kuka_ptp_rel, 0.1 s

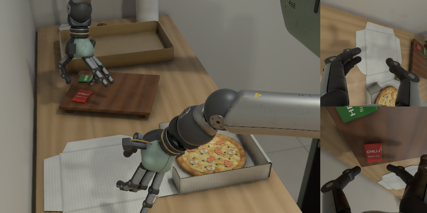R joints 88 26 -103 40 -67 23 -42, 727 -273 93, 13 27 -95, -87 49 2, 59, tips 0 -39 137, 23 102 129, 0 38 138, -23 102 129. L joints 78 62 -89 102 -39 -6 -146, 649 225 141, 52 -43 -74, -13 -89 43, 59, tips 0 40 145, 23 -38 146, 0 -37 146, -23 -103 129. Torso joints 790. Base. Camera 745 936 791, -19 -81 -56, -97 24 -1

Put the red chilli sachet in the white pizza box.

R: PTP_REL {A1 -1.07, A2 -0.07, A3 0.01, A4 -0.23, A5 0.99, A6 -0.23, A7 -0.04}
R: GRIP(59.8)
L: GRIP(59.6)
